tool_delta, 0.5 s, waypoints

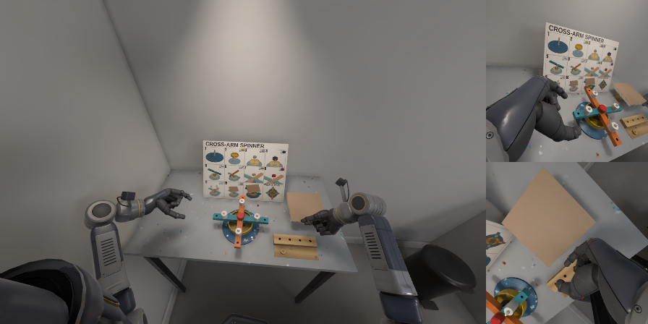R 253 605 335, -83 55 10, 56 81 20, 16, tips 15 25 124, 15 69 125, 6 43 74, -10 40 66, -22 39 60. L -214 517 348, 80 59 -5, -7 0 -100, 41, tips 15 -8 125, 15 -85 126, 6 -43 74, -10 -41 66, -21 -39 60. Base. Camera 710, 0 65 76, 100 0 0

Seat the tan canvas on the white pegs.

R482548468525546544499t500500501i501499500m500500500r500500500l500500500 L500500500t500500500i500500500m500500500r500500500l500500500 B500500500
